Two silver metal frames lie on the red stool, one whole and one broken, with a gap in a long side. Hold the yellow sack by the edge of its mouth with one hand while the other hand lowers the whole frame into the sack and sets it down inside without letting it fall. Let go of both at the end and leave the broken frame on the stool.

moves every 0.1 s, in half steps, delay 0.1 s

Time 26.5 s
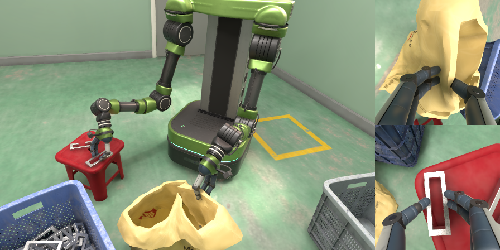C534 R400692461471591470420495560029t500477643i512521646m488525646e466658544 L518666386479590462433458438000t500513644i512498646m488501646e575659489

R501466502502502499500 L502496532
R510434493 L502496556m500515492
R525404482500504500500 L505494575
R546396467500506500500 L504494584
R566400453500508500500 L506494588
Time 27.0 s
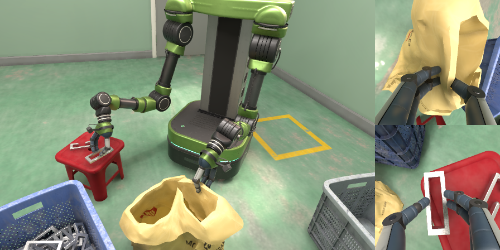C534 R402682460471591471421495562029t500476644i512520646m488524646e465657542 L518665395479590461433458438000t500514644i512498646m488502645e577660494

R582410444500508500500 L504494589
R588418438500508500500 L505494590
R594422436500508500500 L504492584
R596426432499508498500 L504494573
R600436431501508497500 L503494554
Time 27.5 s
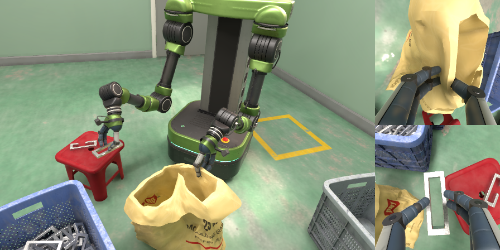C534 R419664448469591473425494566029t500476644i512520646m488524646e467656535 L519664413480590461433458438000t500514644i512498646m488502645e583662508

R601444428501508497500 L502496532
R604456426501508497500
R608464424503508496500
R610476424503506496500
R611484421505506496500
